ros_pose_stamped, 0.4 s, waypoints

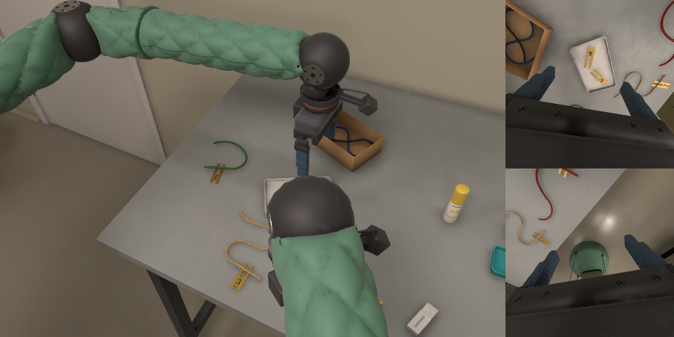R 680 -163 186, 0 0 -100, 0 -100 0, 110. L 886 117 139, 0 0 -100, -86 -51 0, 110. Camera 530 -377 759, 27 62 -74, 88 -46 -6
right_pose: {position: {x: 0.6804, y: -0.1633, z: 0.1865}, orientation: {x: 1.000, y: 0.000, z: -0.001, w: 0.000}}
right_gripper: {position: 0.1100}
left_pose: {position: {x: 0.8865, y: 0.1166, z: 0.1391}, orientation: {x: 0.870, y: -0.493, z: 0.003, w: 0.001}}
left_gripper: {position: 0.1096}

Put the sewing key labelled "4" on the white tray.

right_pose: {position: {x: 0.6807, y: -0.1630, z: 0.1865}, orientation: {x: 1.000, y: 0.000, z: 0.000, w: 0.001}}
left_pose: {position: {x: 0.8872, y: 0.1166, z: 0.1471}, orientation: {x: 0.870, y: -0.493, z: 0.001, w: 0.001}}
